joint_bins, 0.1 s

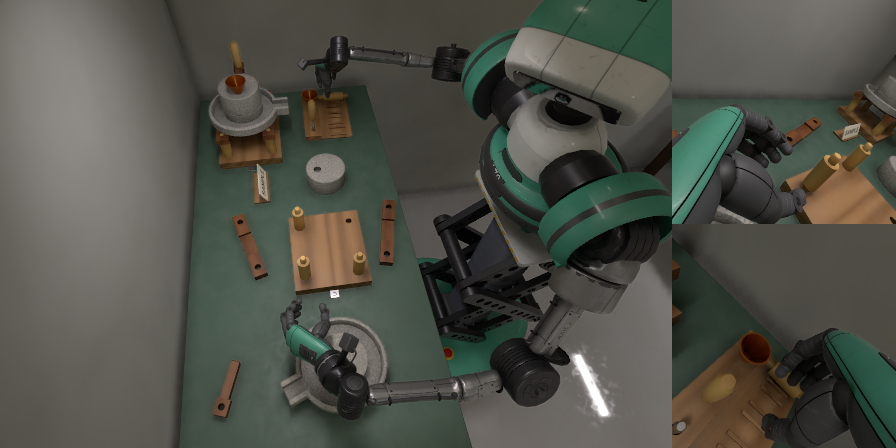R joints -3 58 20 103 22 -97 75, 396 -597 136, -1 -1 -100, 15 -99 1, 39, tips 15 20 124, 21 74 126, 4 73 125, -12 74 121, -27 76 109. L joints 29 29 -10 81 96 -68 1, 547 147 156, -24 -86 -44, -95 29 -5, 36, tips 15 -21 125, 21 -72 125, 4 -72 125, -12 -73 122, -28 -75 110. Torso joints 257. Base. Camera 548 490 976, -10 -55 -83, -98 17 0

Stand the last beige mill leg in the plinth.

141 132 115 111 129 126 124 104 128 128 128 128 128 128 128 128 128 128 128 128 128 128 128 128 128 128 128 128 128 128 95 128 128 128 128 128 128 128 128 128 128 128 128 128 128 128 128 128 128 128
